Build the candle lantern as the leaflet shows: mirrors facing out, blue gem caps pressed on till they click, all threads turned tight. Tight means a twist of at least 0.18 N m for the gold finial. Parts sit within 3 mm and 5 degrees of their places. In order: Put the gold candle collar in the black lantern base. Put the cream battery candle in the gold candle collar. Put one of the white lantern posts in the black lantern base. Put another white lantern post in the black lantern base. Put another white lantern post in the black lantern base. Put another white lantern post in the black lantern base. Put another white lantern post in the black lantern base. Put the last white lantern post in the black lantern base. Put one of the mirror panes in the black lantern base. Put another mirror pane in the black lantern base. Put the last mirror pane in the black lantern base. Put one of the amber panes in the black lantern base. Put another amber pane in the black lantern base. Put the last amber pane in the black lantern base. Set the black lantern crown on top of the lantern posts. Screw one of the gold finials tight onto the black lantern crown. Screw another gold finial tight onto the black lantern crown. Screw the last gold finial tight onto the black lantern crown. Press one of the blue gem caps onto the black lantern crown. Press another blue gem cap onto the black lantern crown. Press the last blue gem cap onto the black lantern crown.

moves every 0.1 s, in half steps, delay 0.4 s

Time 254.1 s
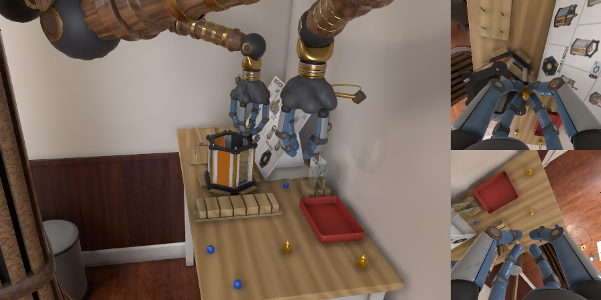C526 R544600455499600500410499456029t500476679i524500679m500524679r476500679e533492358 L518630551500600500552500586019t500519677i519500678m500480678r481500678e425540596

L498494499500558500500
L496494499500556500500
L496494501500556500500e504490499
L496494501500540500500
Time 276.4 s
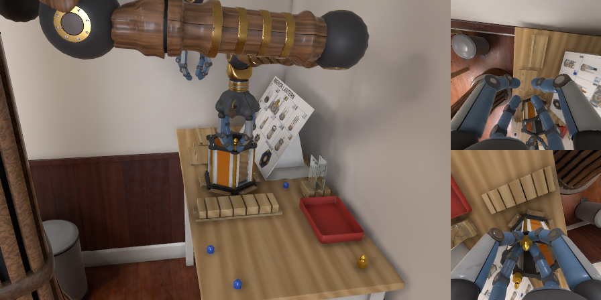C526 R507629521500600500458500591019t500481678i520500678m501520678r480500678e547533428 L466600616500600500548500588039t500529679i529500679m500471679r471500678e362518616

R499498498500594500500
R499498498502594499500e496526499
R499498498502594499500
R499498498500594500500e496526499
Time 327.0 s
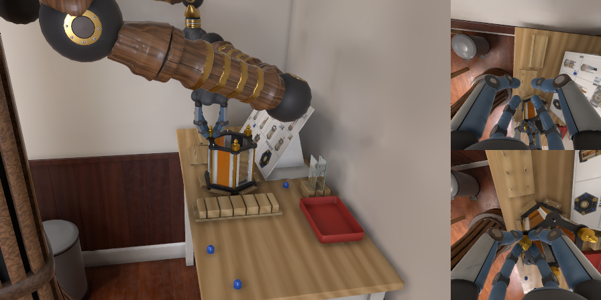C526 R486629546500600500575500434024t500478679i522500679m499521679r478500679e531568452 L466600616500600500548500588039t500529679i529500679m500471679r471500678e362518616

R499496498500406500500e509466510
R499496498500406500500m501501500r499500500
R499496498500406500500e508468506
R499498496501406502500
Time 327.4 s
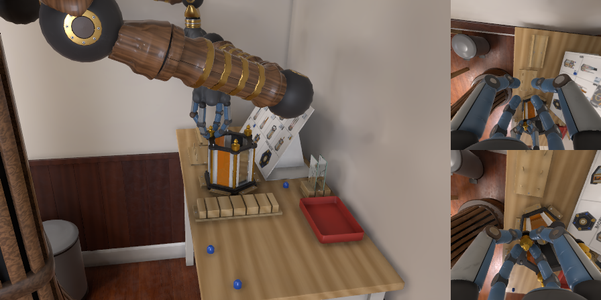C526 R486629546500600500596500472033t500473679i526500678m499526678r474500678e533563453 L466600616500600500548500588039t500529679i529500679m500471679r471500678e362518616

R501498498501408502500e506472507
R501500496500408500500
R499498498500408500500e504474507
R499498498500408500500
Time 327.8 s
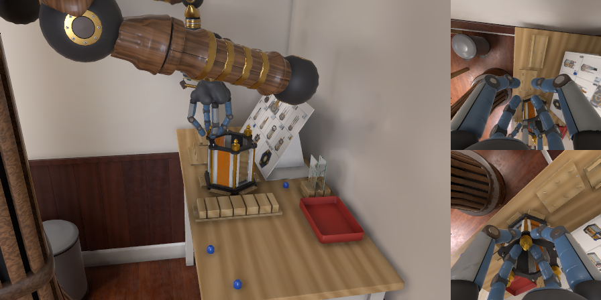C526 R486629546500600499590500544034t500473679i527500679m500527678r473500678e534556454 L466600616500600500548500588039t500529679i529500679m500471679r471500678e362518616

R499498498500406500500e502476508
R499498496501406502500
R501496496500408500500e502480506
R499498496500408500500
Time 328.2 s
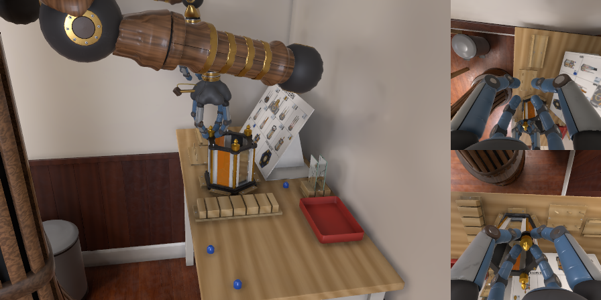C526 R486629546501600500538500592034t500473679i527500679m500527678r473500679e536549455 L466600616500600500548500588039t500529679i529500679m500471679r471500678e362518616

R499498498500408500500e500480508
R501498498500408500500
R499498498500406500500e500482506
R499498496500406500500
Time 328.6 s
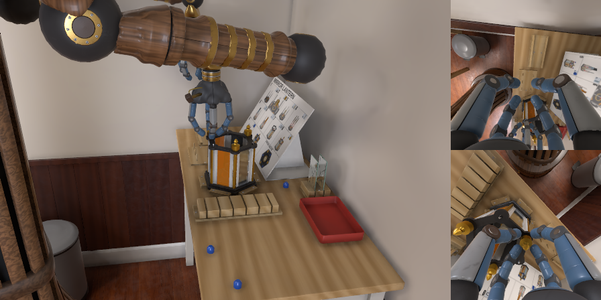C526 R486629546501600500467500594034t500473679i527500679m500527678r473500679e537545455 L466600616500600500548500588039t500529679i529500679m500471679r471500678e362518616

R499498496500408500500e500482506
R499500496500408500500
R499498498500408500500e498488507
R499498498500408500500
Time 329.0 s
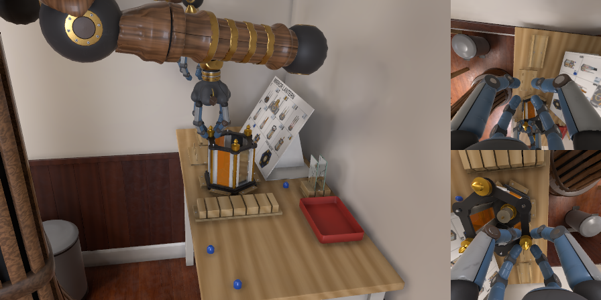C526 R486629546500600500412500548034t500473679i527500679m500527678r473500679e537540456 L466600616500600500548500588039t500529679i529500679m500471679r471500678e362518616

R499498498500408500500e499488504
R499498496501406502500e499486504
R499498496501406502500
R501498498502408499500e499490504
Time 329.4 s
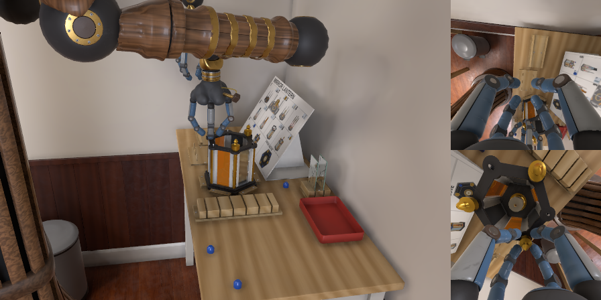C526 R486629546500600500402500478034t500473679i527500679m500527678r473500679e537537457 L466600616500600500548500588039t500529679i529500679m500471679r471500678e362518616

R501498498502408499500
R499498496500408500500e498488507
R499498496500408500500
R499498498500422500500
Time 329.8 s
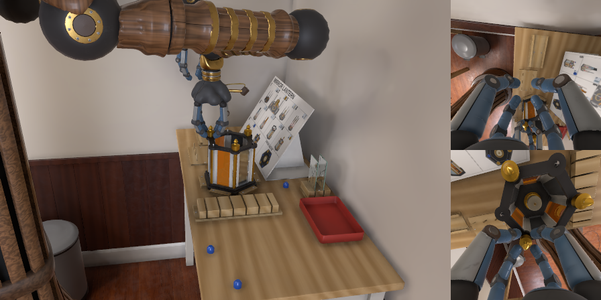C526 R486629546499600500442500419034t500473679i527500679m500527678r473500679e537533458 L466600616500600500548500588039t500529679i529500679m500471679r471500678e362518616

R501498498500460500500
R501498498500490500500
hold
R499498496
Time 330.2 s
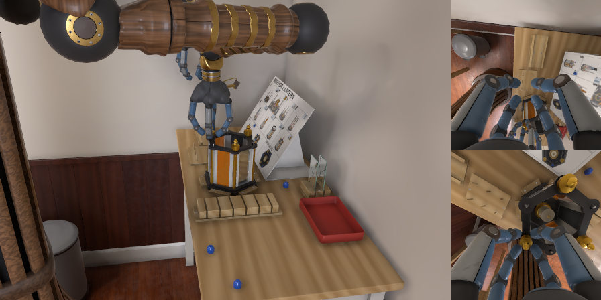C526 R486629546500600500508500400034t500473679i527500679m500527678r473500679e537531459 L466600616500600500548500588039t500529679i529500679m500471679r471500678e362518616

Rt500505500i495500500m500496501r504500501
R499498496502504499500
R499498498502514499500t500505500i494500500m500495500r505500500e499500502
R499498498500532500500t500505500i494500500m500494500r506500500
R499498496500552500500t500505500i494500500m500494500r506500500
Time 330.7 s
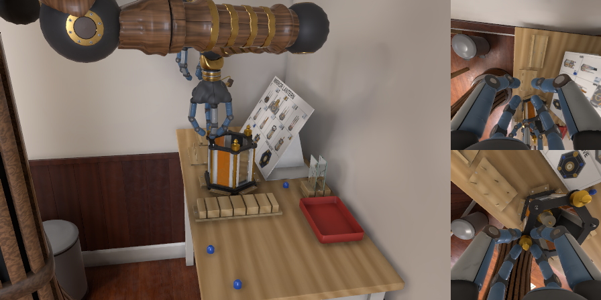C526 R486629546500600499519500402034t500473679i527500679m500527678r473500679e537531459 L466600616500600500548500588039t500529679i529500679m500471679r471500678e362518616

R499500496500572500500t500501500i498500500m500494500r506500500e498512501
R499500496500586500500t500504498i493501497m499494497r506500497
R499502496500592500500t500509495i486501492m499487492r512500492e500510500
R499502496500592500500t500514492i479501488m499481488r519500488
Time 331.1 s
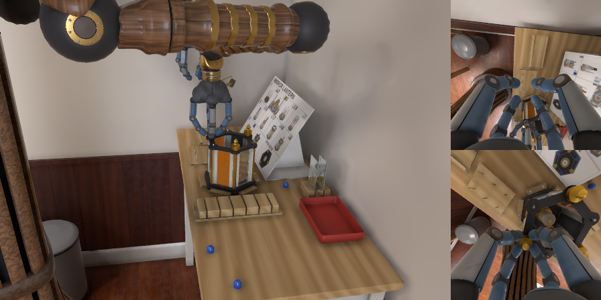C526 R486629546500600500501500400023t500479679i521499680m501522680r478500680e537532458 L466600616500600500548500588039t500529679i529500679m500471679r471500678e362518616

R499500496500590500500t500515492i479501488m500481488r520500488
R499498496500590500500t500514492m500481489r519500489e499512498
R499498496500590500500
R499498498500590500500
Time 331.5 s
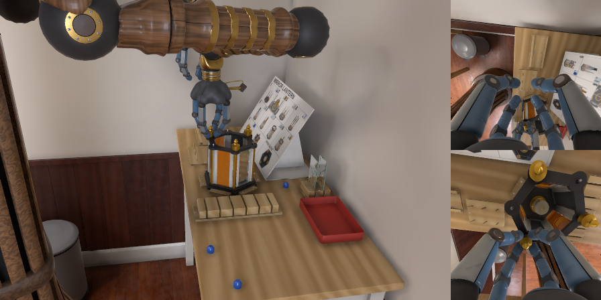C526 R486629546500600500439500421020t500480679i520499679m500520679r480500679e537534458 L466600615500600500548500588039t500529679i529500679m500471679r471500678e362519616

R499498496500590500500t500513493i480500489e498520499
R499498496500592500500
R499498498500594500500e498514501
R499498498500594500500
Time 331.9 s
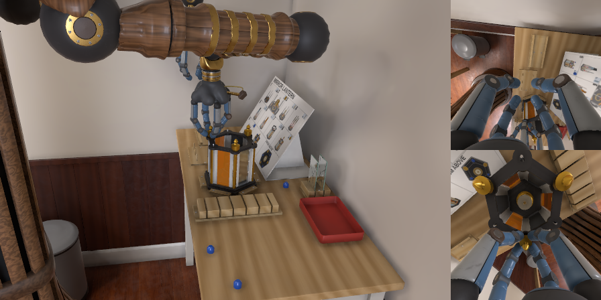C526 R486629546500600500402500479019t500481679i519500679m500519679r480500679e537538457 L466600616500600500548500588039t500529679i529500679m500471679r471500678e362518616

R499498496500594500500
R499498496500594500500e496522499
R499498496500594500500
R499498496500596500500e496516501
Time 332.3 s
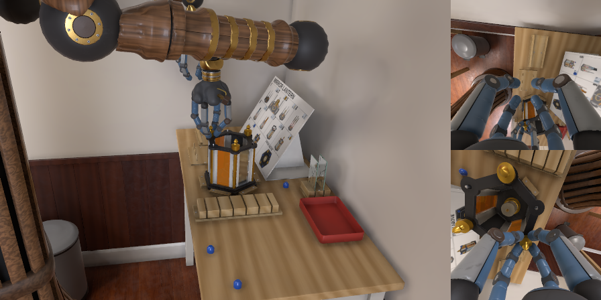C526 R486629546500600500413500549019t500481679i519500679m500519679r480500679e537541456 L466600616500600500548500588039t500529679i529500679m500471679r471500678e362518616

R499498496500596500500i481499489m502481489r519501489
R499498498499594498500
R499498496500594500500e494526500
R499498496502594499500
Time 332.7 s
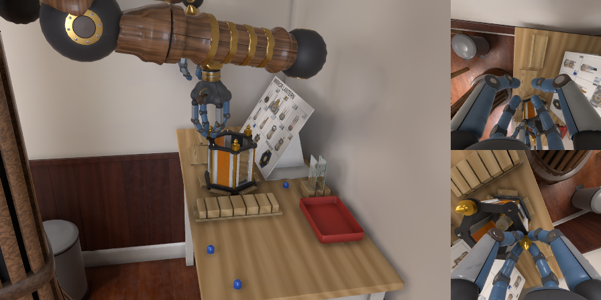C526 R486629546500600500468500595019t500481679i519500679m500520679r480500679e537545455 L466600616500600500548500588039t500529679i529500679m500471679r471500678e362518616

R499498496502594499500e493526498
R499498496500594500500
R499498498500594500500e492526500
R499498498500594500500
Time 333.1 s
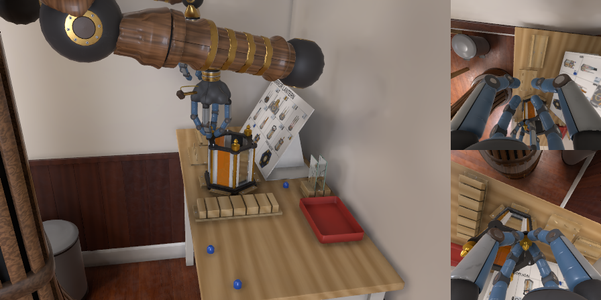C526 R486629546500600499541500591019t500481679i519499679m501520679r480500679e536551454 L466600616500600500548500588039t500529679i529500679m500471679r471500678e362518616

R499498496500594500500e491528498
R499498496500594500500
R499498496500594500500e489530499
R499498496499596498500
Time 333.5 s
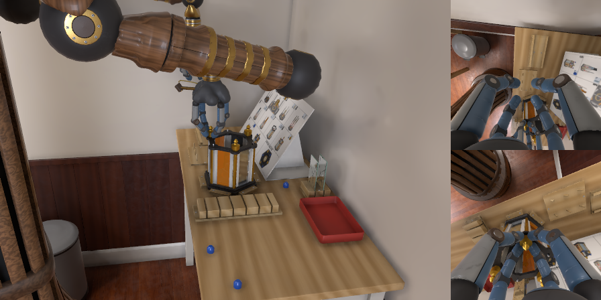C526 R486629546500600500591500541019t500481679i519499679m501520679r480500679e534557453 L466600616500600500548500588039t500529679i529500679m500471679r471500678e362518616

R499498496499596498500e487532500
R499498498500578500500
R499498496500540500500i480500488m500481489r518499489
hold
